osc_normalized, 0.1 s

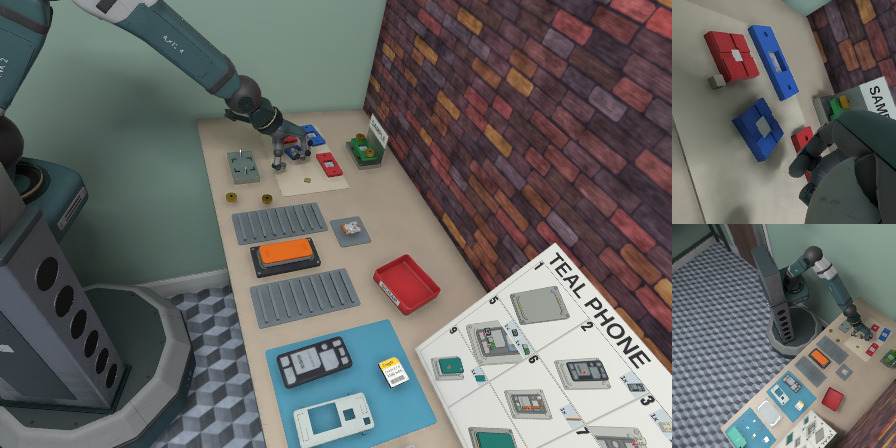R 277 -540 12, -22 -22 -95, 70 -71 0, 30, tips 16 16 107, 16 78 108, 6 44 74. Base. Camera -521 -572 665, 68 -9 -72, 3 -99 15

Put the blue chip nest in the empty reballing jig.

[-0.001, -0.001, -0.023, 0.000, 0.000, 0.000, 0.37, 0.000, 0.000, 0.000, 0.000, 0.000, 0.000, 0.000, 0.000, 0.000, 0.000, 0.000, 0.000]
